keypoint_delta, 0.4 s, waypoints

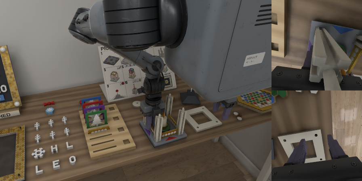R 407 683 847, 0 100 0, 38 0 -92, 56. L 80 694 775, 0 100 1, 92 0 39, 14. Base. Camera 749, 1 55 83, 100 -2 0

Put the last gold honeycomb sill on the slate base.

R500500500498500504502500496 L500417500500500500500500500 B500500500
